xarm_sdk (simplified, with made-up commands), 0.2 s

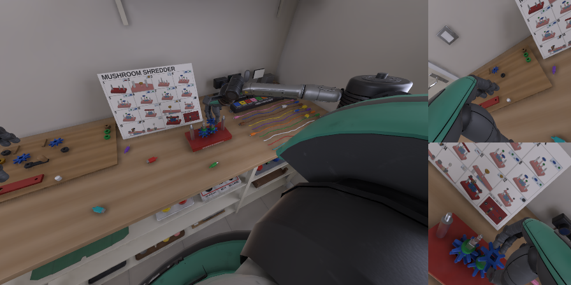R 504 -372 108, 0 0 -100, 100 -4 0, 31, tips 14 20 125, 24 67 126, 6 66 125, -10 40 62, -21 40 56. L 486 189 279, 0 0 -100, -100 0 0, 96, tips 15 12 123, 21 -106 124, 4 -106 125, -13 -107 122, -28 -104 102. Base. Head -37 46. Camera 79 -49 529, 53 -42 -74, -60 -80 2
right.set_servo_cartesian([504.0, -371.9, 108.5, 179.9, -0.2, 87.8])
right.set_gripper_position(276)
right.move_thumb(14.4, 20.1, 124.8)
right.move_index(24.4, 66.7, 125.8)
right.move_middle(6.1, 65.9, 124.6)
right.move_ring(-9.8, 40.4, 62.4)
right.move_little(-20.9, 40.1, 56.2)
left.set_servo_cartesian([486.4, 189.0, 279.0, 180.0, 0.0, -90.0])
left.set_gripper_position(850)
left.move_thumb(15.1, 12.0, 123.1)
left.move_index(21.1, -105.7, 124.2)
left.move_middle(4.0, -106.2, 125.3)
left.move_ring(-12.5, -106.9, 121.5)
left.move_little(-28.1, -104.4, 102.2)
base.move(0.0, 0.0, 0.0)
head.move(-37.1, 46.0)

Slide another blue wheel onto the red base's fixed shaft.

right.set_servo_cartesian([504.2, -372.0, 104.1, 179.8, -0.2, 87.8])
right.set_gripper_position(144)
right.move_thumb(15.5, 25.1, 124.3)
right.move_index(23.9, 62.2, 124.9)
right.move_middle(6.1, 65.6, 124.5)
right.move_ring(-9.8, 40.4, 62.3)
right.move_little(-20.6, 40.1, 56.1)
left.set_servo_cartesian([486.4, 188.9, 279.0, 180.0, 0.0, -90.0])
base.move(0.0, -0.1, 0.0)
head.move(-37.2, 45.8)
